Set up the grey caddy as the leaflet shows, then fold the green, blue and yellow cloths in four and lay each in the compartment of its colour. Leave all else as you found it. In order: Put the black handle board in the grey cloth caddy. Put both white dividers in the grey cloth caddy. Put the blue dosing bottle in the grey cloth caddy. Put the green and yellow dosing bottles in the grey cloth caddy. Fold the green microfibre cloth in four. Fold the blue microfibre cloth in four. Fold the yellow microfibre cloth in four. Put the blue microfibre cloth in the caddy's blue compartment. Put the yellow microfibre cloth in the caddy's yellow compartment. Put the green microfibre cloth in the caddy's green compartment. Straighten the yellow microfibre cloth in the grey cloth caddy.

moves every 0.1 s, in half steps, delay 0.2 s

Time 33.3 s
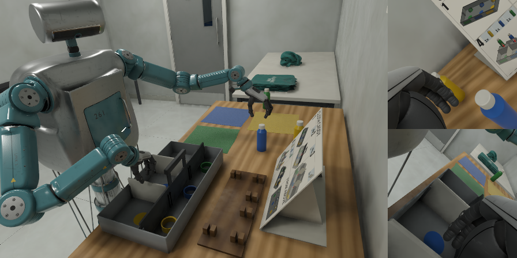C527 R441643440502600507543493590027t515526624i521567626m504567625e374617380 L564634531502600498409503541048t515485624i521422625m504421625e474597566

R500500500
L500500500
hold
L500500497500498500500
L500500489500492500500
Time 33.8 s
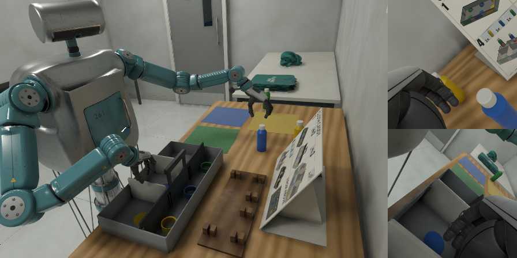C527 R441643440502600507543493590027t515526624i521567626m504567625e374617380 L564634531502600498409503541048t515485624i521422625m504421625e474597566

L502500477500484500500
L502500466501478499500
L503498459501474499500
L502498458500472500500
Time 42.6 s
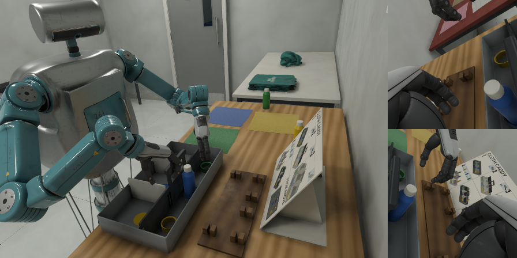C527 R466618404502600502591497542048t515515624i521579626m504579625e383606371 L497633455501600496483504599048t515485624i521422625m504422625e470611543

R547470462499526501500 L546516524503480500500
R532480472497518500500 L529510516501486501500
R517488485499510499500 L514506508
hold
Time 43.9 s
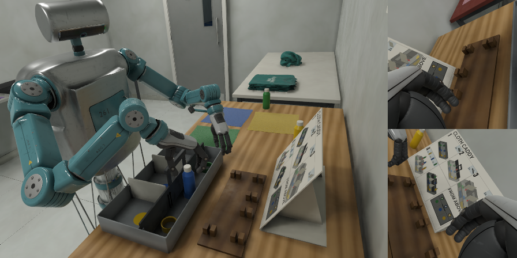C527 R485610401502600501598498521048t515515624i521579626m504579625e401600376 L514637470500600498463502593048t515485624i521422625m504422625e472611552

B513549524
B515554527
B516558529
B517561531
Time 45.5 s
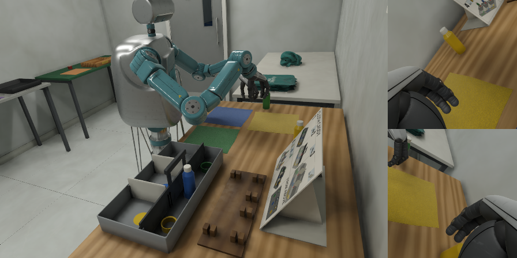C527 R561610530501600501585498553048t515515624i521579626m504579625e490600477 L565637605501600498434502575048t515485624i521422625m504422625e497611667

B505518509
L500498497501500499500 B503510505
hold
hold
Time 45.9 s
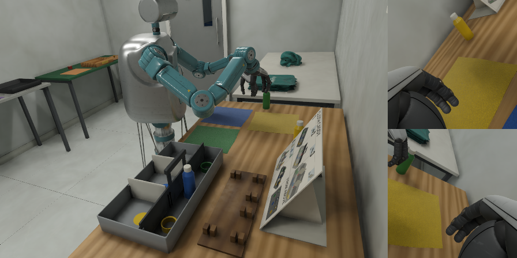C527 R567610545501600501583498556048t515515624i521579626m504579625e498600492 L567637620501600498431502572048t515485624i521422625m504422625e498611681

hold
hold
hold
R520510488500510500500 L514498511500492500500
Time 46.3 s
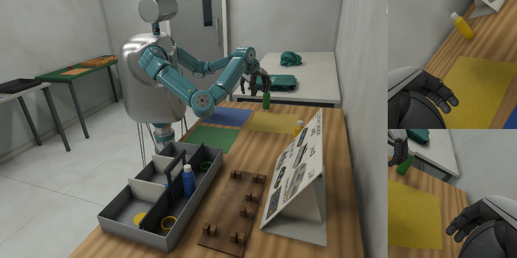C527 R567610545501600501583498556048t515515624i521579626m504579625e499600493 L567637620502600499431502572048t515485624i521422625m504422625e498611682

R540522475500520500500 L532496522500482500500
R559534465500528500500 L549492533500472500500
R571542457500534500500 L559490540499464499500
R578544453499538499500 L563490544499462499500
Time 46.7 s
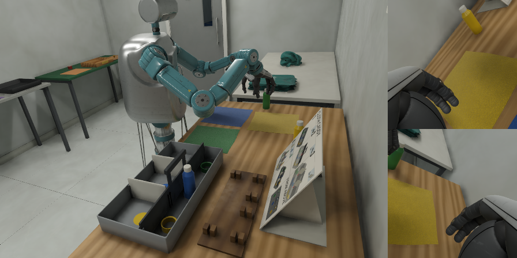C527 R572613542501600501588498547048t515515624i521579626m504579625e499600493 L571637623501600499425502566048t515485624i521422625m504422625e498610682

R579544451500540497500 L563492544500462500500
R578544453500540497500 L565490545501462499500
R578544453499538499500 L563492544501462499500
R577542454499538499500 L560494544500464500500
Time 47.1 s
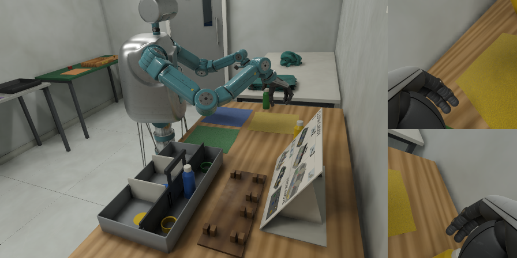C527 R589622532502600501598498521048t515515624i521579626m504579625e502600498 L585635633502600498409502542048t515485624i521422625m504422625e502607680

R573540459500536497500 L558496541500466500500
R557532466498528496500 L545496531500474497500
R539522476497520497500 L530498520500482497500
R520510488499510499500 L514500511501490499500
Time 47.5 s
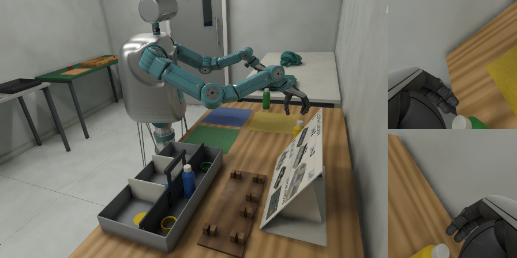C527 R604631522502600501600498495048t515515624i521579626m504579625e509597506 L598633642502600499402502518048t515485624i521422625m504422625e508602675

hold
R501500499 L500500500
hold
R501504499 L500504500
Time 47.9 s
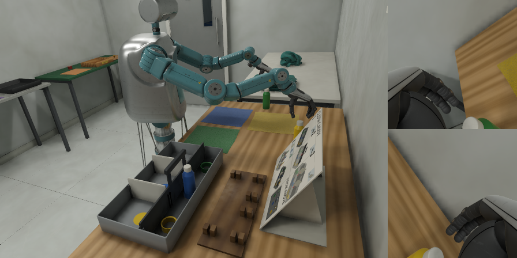C527 R608633520503600500599497489048t515515624i521579626m504579625e512594510 L601633644503600499401503511048t515485624i521422625m504422625e510601674

R500520497 L501520499
R500538497 L501538499
R500546497 L500544497
R501540499 L500540497
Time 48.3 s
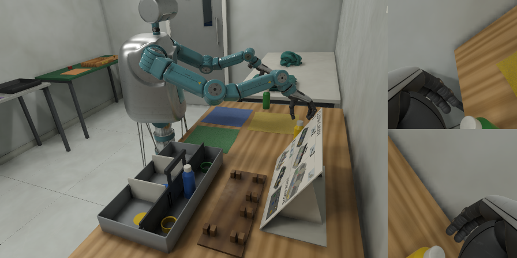C527 R608636520503600500599497489048t515515624i521579626m504579625e512594510 L601636644503600500401503512048t515485624i521422625m504422625e509601673

R500522500 L500524500
hold
R500500500
L500500500
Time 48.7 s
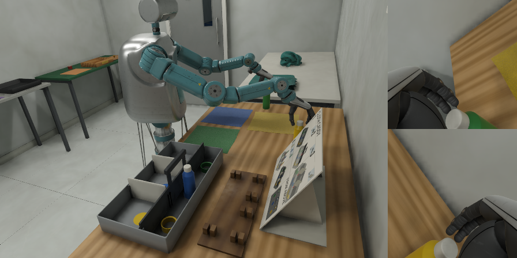C527 R608643519503600500599497489048t515515624i521579626m504579625e511596512 L601643643503600499401503512048t515485624i521422625m504422625e508604672

Rt500504500i500496500m501497500 Lt500497500i500503500m500502500
Rt500510500i500491500m501492500 Lt500491500i500508500m500508500
Rt500513500i500487500m500488500 Lt500488500i500512500m500511500
Rt500512500i500486500m500488500 Lt500489500i500512500m500511500
Rt500509500i500493499m500490500 Lt500490500i500505500m500510500
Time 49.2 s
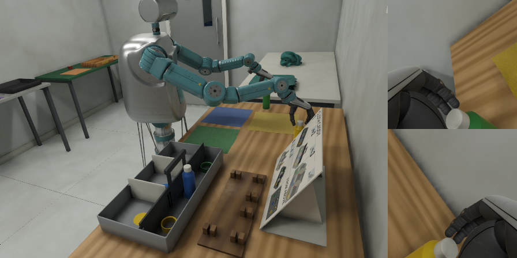C527 R608643519503600500599497489036t515522625i521572626m504573625e511596512 L601643643503600500401503512037t515479624i521427625m504427625e508604672

Rt500497500i500498499m500495500 Lt500501500i500506500m500505500
R500502500t501505498i499493498m500500499 Lt500501500i500502500m500499500
Rt502517494i499485496m500497498 Lt501488497i499509498m500502499
Rt503528490i499481494m500494497 Lt502475492i499514495m500506497
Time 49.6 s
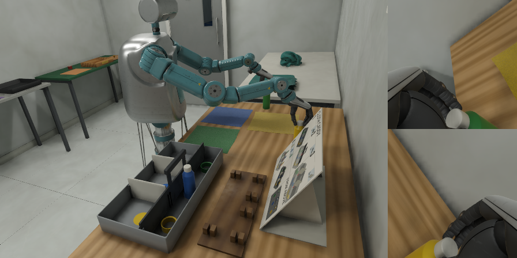C527 R608642519503600500599497489023t515527625i522566626m504563626e511596512 L601643643503600499401503512023t515473625i521434626m504436625e508604672

Rt503531488i499478492m500492497 Li499515494
Ri498477491 Li499516495m501507498
Rt504529489 Lt503479494
Rt505527490i498478492
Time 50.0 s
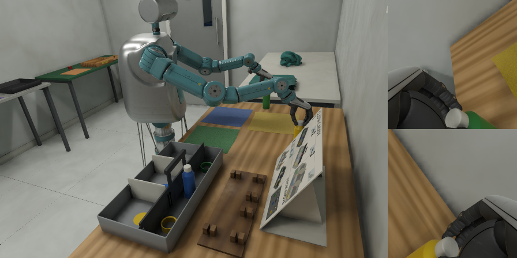C527 R608643519503600500599497489019t514529624i522564626m504562624e511596512 L601643643503600500401503512020t515471624i521436626m504437625e508604672

Rt505526491i499479493m501494498 Lt503480494i499515495
Rt505525491i499480493m501495498 Lt502481494i499514495m500506498
R500496500t504523492i499482493 L500496500t502483495i499513496m500505498
R500478500t503519494i500484494m500497498 L500482500i499512496m500504498
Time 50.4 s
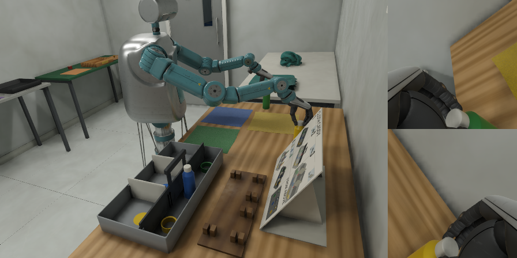C527 R608643519503600500599497489019t514529624i521564626m504562624e511596512 L601643643503600500401503512020t515472624i521436626m504437625e508604672

R494458500t503515496i500487496m500498499 L498462496500502500500t502484495
R466446501500490500500i499486496 L484448479500508500500t502482495i499513496m500505498
R434450500500480500500t503518495i499485495m500497499 L468446461500514500500
R412460499500474500500t503521494i499483495m500496499 L455456443500518500500t502479493i499515495m500506498
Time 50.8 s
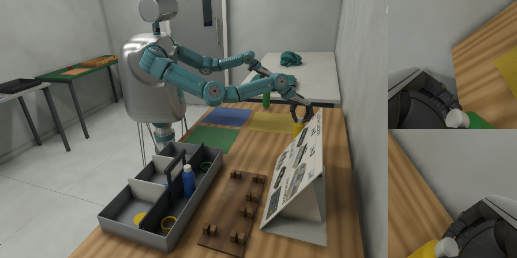C527 R607637520503600500599497489020t514528624i521564626m504562624e511596510 L601638643503600500401503513020t515472624i521436626m504437625e509603673

R404468497500470500500t503523493i499482494e434522424 L449466435500520500500t502478493i499516495
R406472485500468500500m501496498e434510421 L446472432500522500500
R412472468501466501500t503521493 L446472432500522500500
R425472448501464501500t503520493 L446474432500522503500
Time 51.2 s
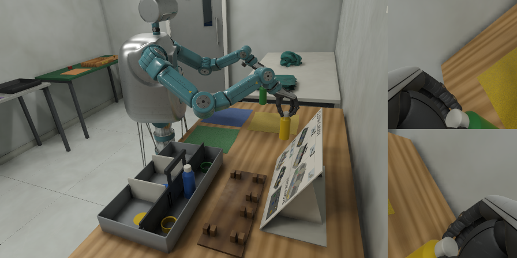C527 R591630519504600500600496506020t514529624i522565626m504562625e499602496 L592630632503600499403503524020t515472624i521436626m504437625e507604673

R439472431500466503500 L446472432499522501500
R453472419500468503500 L446472432500524500500
R464472410501468501500 L447474433500522500500t502480494i500515495
R469474410500470500500 L452474438499520501500
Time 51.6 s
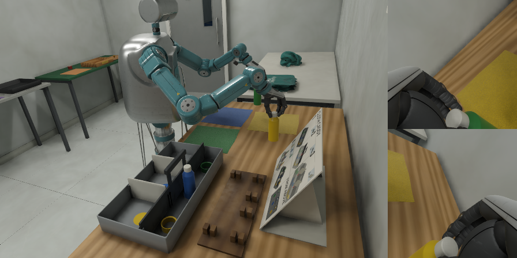C527 R574623507503600500594497533020t514529624i522564626m504562624e486600481 L579623616503600499409503542020t515472624i521436626m504437625e507606671

R474478417500474500500 L455478443499518501500
R480482437500480500500 L466482457500514500500i498514495
R488486458500488500500 L477488472501510501500
R494494480500494500500 L488494486
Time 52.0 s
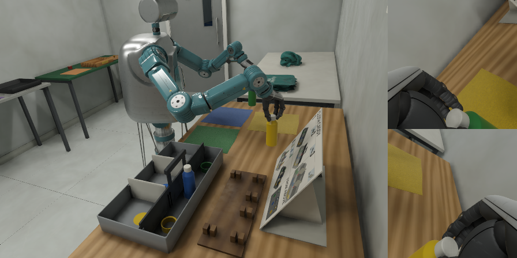C527 R567618489503600502585497552020t514529624i521564626m504562624e479593472 L569618603503600498416503555020t515472624i522436626m504437625e508606667

R498498493
R499498499499500501500
R500498500t504521494
hold
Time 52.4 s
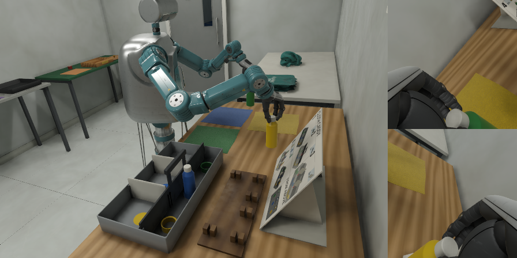C527 R566617485503600502583496556020t514529624i521564626m504562624e479591471 L567617600502600499418503557020t515472624i521436626m504437625e508606665

B499499499
B495494491
B487485476
B477475460
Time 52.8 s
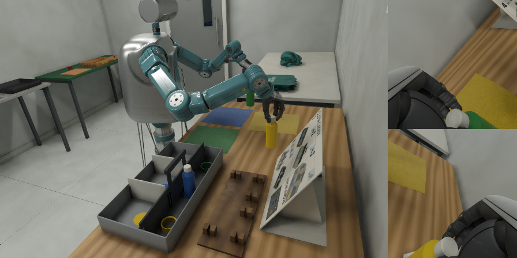C527 R566617484502600501583497555020t515529624i522564626m504562624e479591471 L567617600502600499418503557020t515472624i521436626m504437625e508606664

Rt504520494i499483494 B468466447
B462461438
B460459434
B461460435
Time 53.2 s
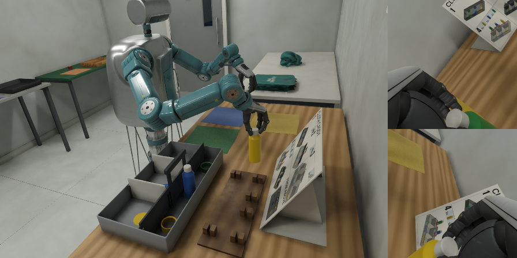C527 R544617461502600501589497546020t515529624i522564626m504562624e455591457 L558617576502600498425502566020t515472624i521436626m504437625e506606646

L500498503499500499500 B464463441
B470469450
B479478463
B489488480
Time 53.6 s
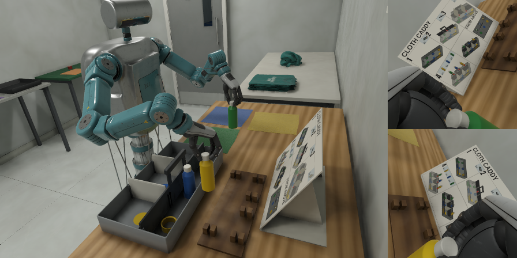C527 R497617425503600501596497528020t515528624i522564626m505562624e410591439 L533617535502600498439503579020t515472624i521436626m504437625e497606615

hold
hold
hold
hold
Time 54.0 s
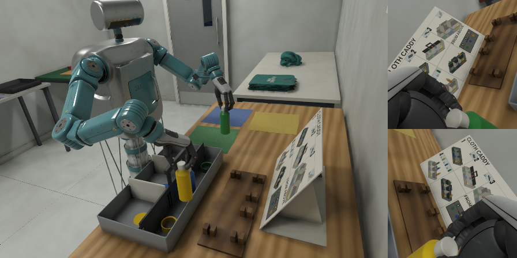C527 R479617415503600500598497521020t515528624i522564626m505562624e393591435 L523617522502600498445503584020t515472624i521436626m504437625e492606604

hold
hold
hold
Rt503519494m500497499
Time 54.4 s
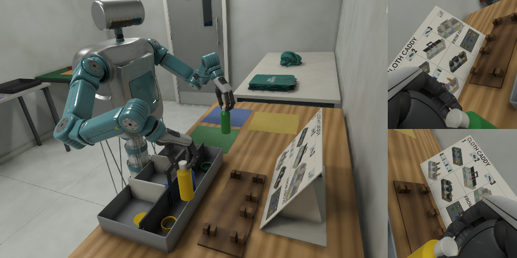C527 R480617416503600500598497521020t515528624i522564626m505562624e394591435 L523617523502600497445503584020t515472624i521436626m504437625e493606604

L499498499
hold
L499498499
R491498497500496500500 L490498485500504500500e506492494
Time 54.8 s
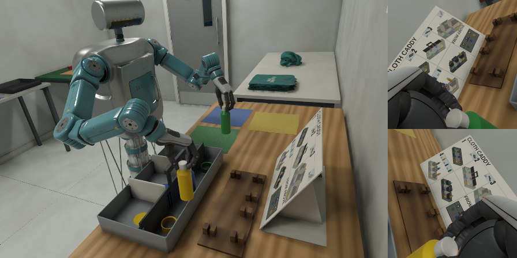C527 R480617416503600500598497521020t515528624i522564626m504562624e393591435 L523617522502600497445503584020t515472624i521436626m504437625e493606604

R481496491500492500500 L475496465500510500500e511482486
R470494482500486500500 L460494443500514500500e506480467
R460492478500482500500 L450494428500518500500
R453492477500480500500 L444494419500520500500
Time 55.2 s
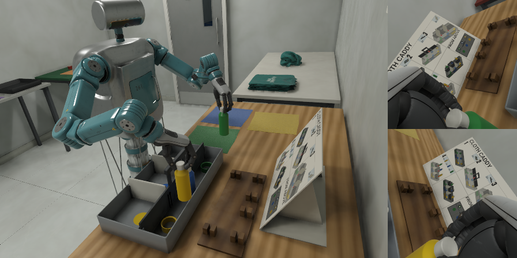C527 R477617414503600500597497525020t515528624i522564626m504562624e392590435 L520617517502600497449503586020t515472624i521436626m504437625e494605603

R450496474500478500500 L443492418500520500500
R454508476501478501500 L443492418500520500500
R460522478501482501500 L441496419499520501500e494466445
R474540486500488500500 L449510426497520500500e503460459
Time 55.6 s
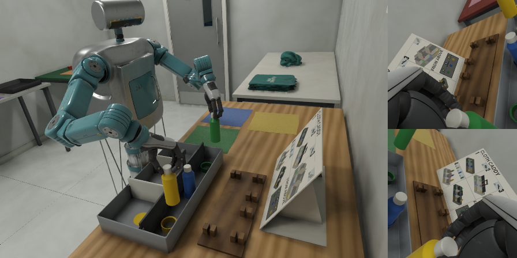C527 R467616409503600501592497539020t515528624i522564626m504562624e388588434 L508616500501600498462503593020t515472624i521436626m504437625e492601590

R487550496500494500500 L459530439499516499500t501479494i500515495e504466470
R497550500 L474552464500510500500e503484489
R500546500 L488566486e507496507
R500534500 L500562500499500501500e510500515
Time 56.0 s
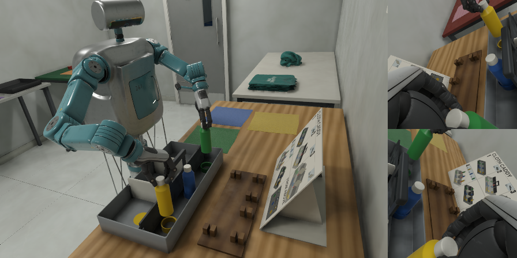C527 R462624407503600502589497546020t515528624i522564626m504562624e387589434 L498619486501600498474503596020t515472624i521436626m504437625e491594580

R501522501 L501546501t502481494i498514495e510496512
R500512500 L501524501e504496507
Lt502482495i498513496m501505498e502498504
hold
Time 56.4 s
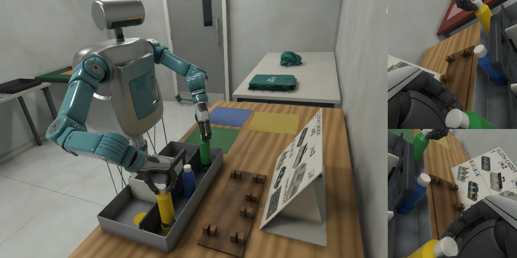C527 R462632407503600502589497546020t515528624i522564626m504562624e387592436 L497632485501600497475503597020t514472624i522436626m504437625e493593581

hold
R501510501501500501500 L500512500
R503524500504500501500 L499526501t503482495
R503532500 L499534501
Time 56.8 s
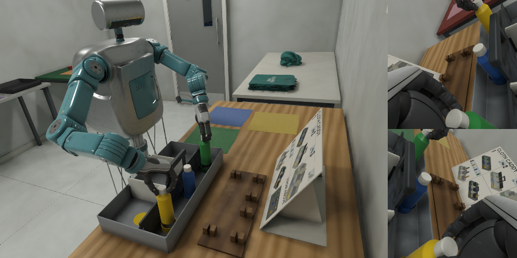C527 R462632407503600502589497546020t515528624i522564626m504562624e387592436 L497632485501600497475503597020t514472625i521436626m504437625e493593582

R500530500 L500532500
R499526501 L499528499
R500522500 L499522501e501500501
R500512500 Le506494503
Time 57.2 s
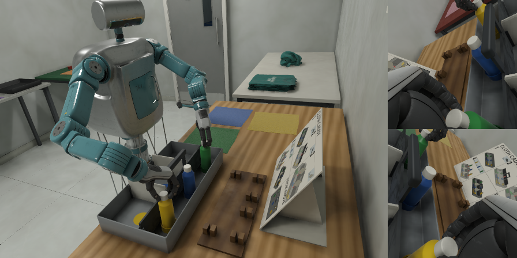C527 R463639407502600504589497546020t515528624i522564626m504562624e389594437 L497639485500600497475503597020t514472625i521436626m504437625e491595582

L501502501
hold
hold
R500500500t502510498i499491498m500498500 Lt501491498i500507498m500503499
Rt499500500i500499500m500499500 Lt500501500i500501500m500501500
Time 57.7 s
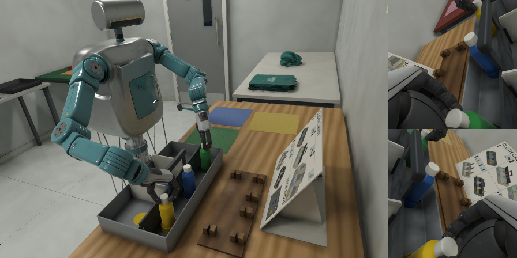C527 R463641407502600503589497546020t515528624i522564626m504562624e389595437 L497641485501600497475503597020t515472625i521436626m504437625e492595582

Rt500499500i500501500m500501500 Li500499500m500499500
R500500500t500499500i500502500m500502500 Lt500501500i500498500m500498500
Rt500499500i500502500m500503500 Lt500501500i500498500m500497500
Rt500498500i500502500m500503500 Lt500502500i500497500m500497500
Rt501492499i500508499m500509500 Lt500508499i499491499m500492500
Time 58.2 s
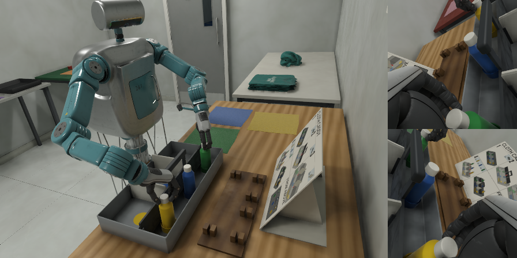C527 R463641407502600503589497546024t515526625i522567627m504564625e389595437 L497641485501600497475503597024t514474625i522434626m504435625e492595582

Rt500488500i499512499m500513501 Lt501511499i499488499m500488500
Rt500491500i499509499
Rt500496500 Lt501504500i500496500m500494500
Rm500502500
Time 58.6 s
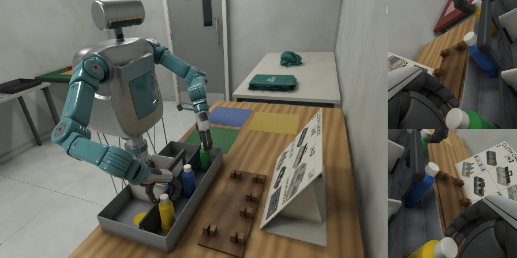C527 R463641407502600503589497546039t515519624i522574626m504572625e389595437 L497642485501600497475503597039t515481624i521426625m504427625e492596582

hold
R500486500 L500490500
R501462501 L500476500
R505446521500504500500 L503462508500498500500
R513446556500510500500 L505452524500494500500
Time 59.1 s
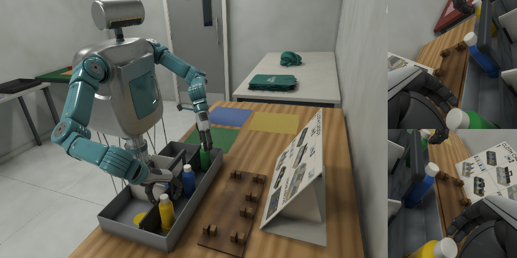C527 R463640407502600504589497546048t515515624i521578625m504578625e389595437 L497641485501600497475503597048t515485624i521422625m504422625e492595582

R522456587500514500500 L508456546500488500500
R527464600500518500500 L512474566500482500500
R527472605500520500500 L515492577500480500500
R528476607501520501500 L518500580500478500500
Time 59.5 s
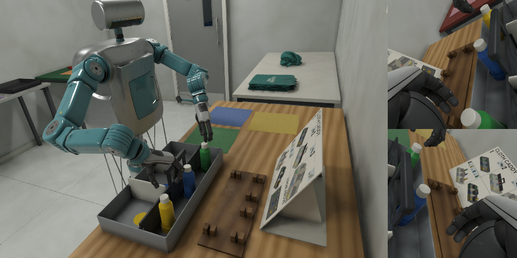C527 R465630417502600503591497541048t515515624i521578625m504578625e382593436 L498632490501600497471503596048t515485624i521422625m504422625e495593587

R528480607503518500500 L516506579501478501500e514508569
R530482608501518499500 L516514579501478501500
R528488610500520500500 L515518577503478500500
R527492608500520500500 L515522577501480501500
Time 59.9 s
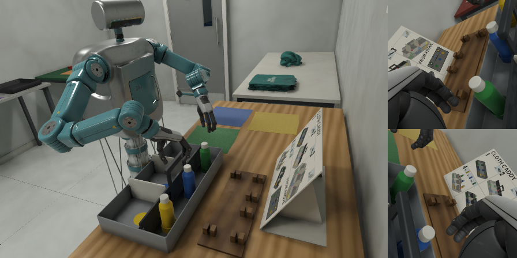C527 R471624440502600502596498527048t515515624i521578625m504578625e379594437 L501631507501600497456503590048t515485624i521422625m504422625e499596602

R528496607501518499500 L515526575500480500500
R530498608501518499500 L515532575500478500500
R530500608500520500500 L515532575501478501500
R530502608500520500500 L515532575501480501500
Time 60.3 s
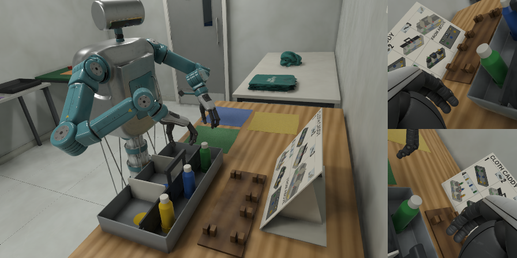C527 R477622463502600501599498513048t515515624i521578625m504578625e388601440 L504636524502600497442503582048t515485624i521422625m504422625e498600617

R528510607500520500500 L513532573501480499500e485504565
R527520605500520500500 L513532573501480499500
R525534601500520500500 L515530575501480501500
R525548596500520500500 L515532575501478501500
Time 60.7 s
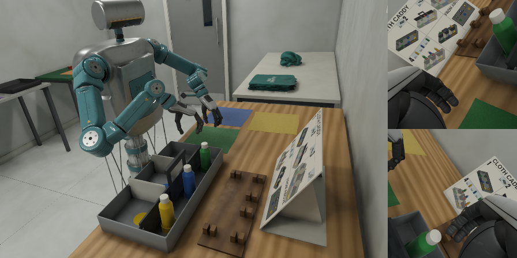C527 R483623486503600501600497498048t515515624i521578625m504578625e405610450 L507643540502600498430503571048t515485624i521422625m504422625e495602631

R523562589500520500500 L516532573500478500500
R522570582500518500500 L513532573500480500500
R519576579500518500500 L513532573500480500500
R519578579500518500500 L515532575500478500500
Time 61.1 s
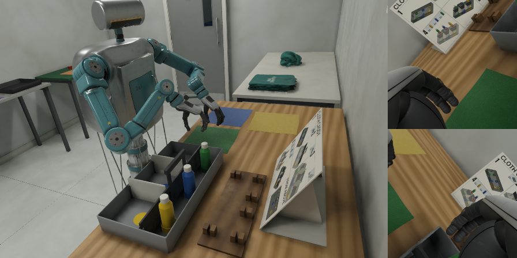C527 R488631505502600500599498485048t515515624i521578625m504578625e416619467 L510649554502600498421502561048t515485624i521422625m504422625e489602645

R520574577499518499500 L514528569500480500500e478482546
R520572574499518499500 L511526563501482501500
R517562563500516500500 L510522551501486501500
R511546546500512500500 L508516535500490500500
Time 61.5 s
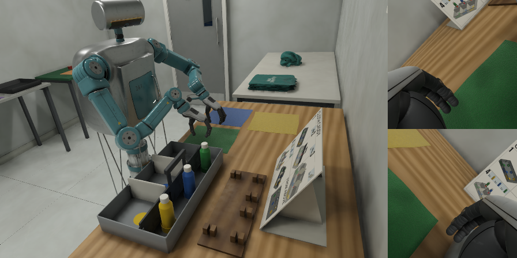C527 R493647522502600500596498472048t515515624i521578625m504578625e419626483 L513655570502600498412503548048t515485624i521422625m504422625e484600657

R508528527 L503510523500494500500
R502512510
R499502501
hold
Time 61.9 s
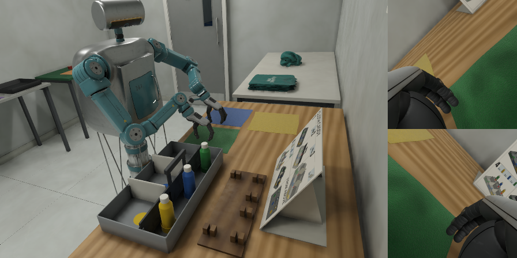C527 R496660535502600499592498461048t515515624i521578625m504578625e421628494 L515660580502600499408502539048t515485624i521422625m504422625e481597662

hold
R501522499500502500500 L501522499
R503544497e493504496 L501544499
R501548499e493504496 L499550499
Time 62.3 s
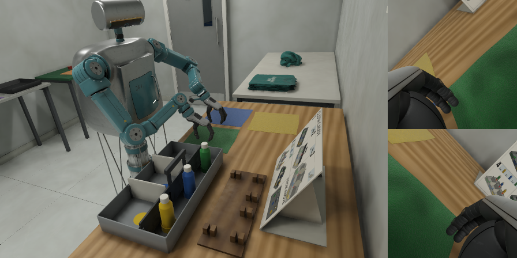C527 R496660535502600499592498461048t515515624i521578625m504578625e421628494 L515660580502600499408502539048t515485624i521422625m504422625e481597662

R500538497 L501540499501498499500
R499532499 L500532500
R500526500 L500526500500500500500
R500516500 L500514500
